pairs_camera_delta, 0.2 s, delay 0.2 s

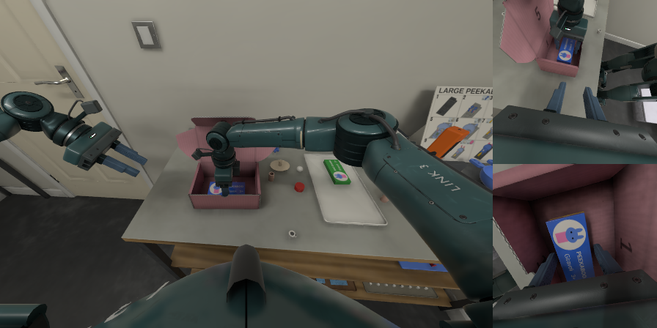R -65 82 565, 0 73 68, 0 -68 73, 70. L -285 5 430, 70 52 48, 0 68 -73, 34. Base. Head 0 43. Camera 485, 0 -73 -68

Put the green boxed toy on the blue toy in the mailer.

R: position x=+16 y=-38 z=-47 | base forward=+0 left=+0 turn_left=+0.0 | head pan=+0.1 tilt=+0.0
